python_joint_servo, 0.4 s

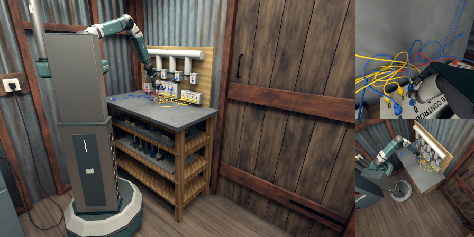R joints 42 62 93 -8 -114, 504 -448 968, 11 -84 -54, 53 51 -68, 1, tips 15 35 125, 16 57 126, 7 45 63. Torso joints 859. Base. Camera -1179 -460 1325, 93 -7 -35, -7 -100 1
arm.servo_j([0.732, 1.078, 1.620, -0.133, -1.988])
arm.gripper.move(0.001)
arm.move_thumb(0.015, 0.035, 0.125)
arm.move_index(0.016, 0.057, 0.126)
arm.move_middle(0.007, 0.045, 0.063)
torso.move(0.859)
base.move(0.000, 0.000, 0.000)

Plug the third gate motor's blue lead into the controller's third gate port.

arm.servo_j([0.737, 1.140, 1.490, -0.062, -1.998])
arm.gripper.move(0.000)
arm.move_thumb(0.017, 0.047, 0.121)
arm.move_index(0.018, 0.044, 0.121)
